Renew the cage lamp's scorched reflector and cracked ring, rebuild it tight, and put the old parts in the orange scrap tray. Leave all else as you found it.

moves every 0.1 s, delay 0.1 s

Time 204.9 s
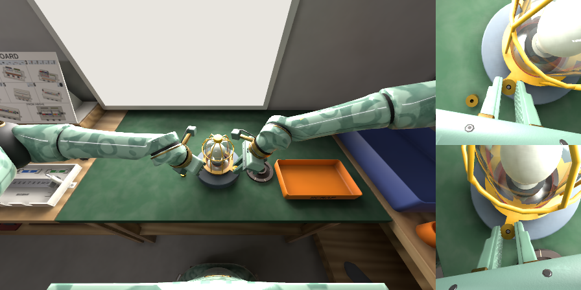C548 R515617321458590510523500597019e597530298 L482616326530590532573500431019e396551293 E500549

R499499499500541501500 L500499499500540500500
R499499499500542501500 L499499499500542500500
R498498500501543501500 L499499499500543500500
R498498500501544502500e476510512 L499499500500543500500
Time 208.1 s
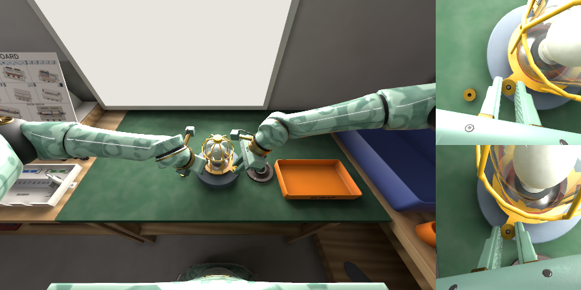C548 R514617321457590500500500600019e596532299 L482616326522590538587499451019e401551297 E500549

R501499500500538501500 L500499499501539500500
R501499500500540501500 L500499498501541500500
R500499500500542501500 L499499499500542500500
R500499500501543501500 L499499499500543500500
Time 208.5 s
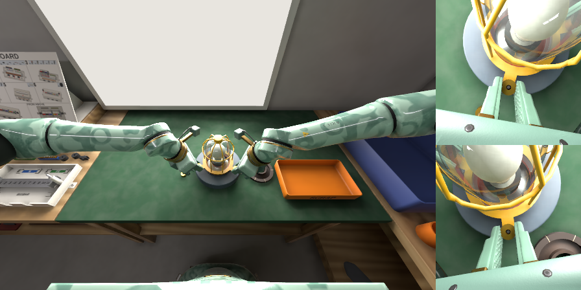C548 R515617321465590524556500583019e598533298 L482616326539590519543500410019e395548293 E500549

R500499500501543502500e481510510 L498499499500543500500
R500499499501544502500 L498499500501544500500
R500499499500539501500 L498499500501539499500
R500498499500533501500 L498499500500533499500
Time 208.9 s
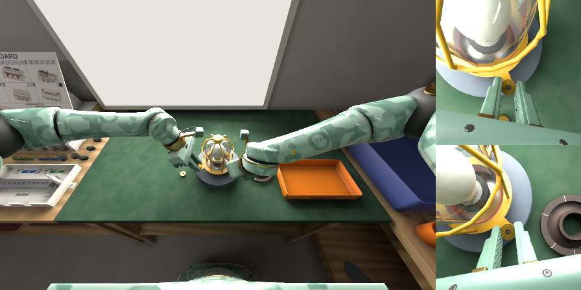C549 R515616322486590542595500531019e590538301 L482616325543590491480500402019e398545295 E500549

R500498499500510500500 L499499501500511500500
R499498499500484500510 L499499501501485500510
R499499499500467500500 L499499501501467500500
R499499499500460499500e528492488 L499499501500459500500
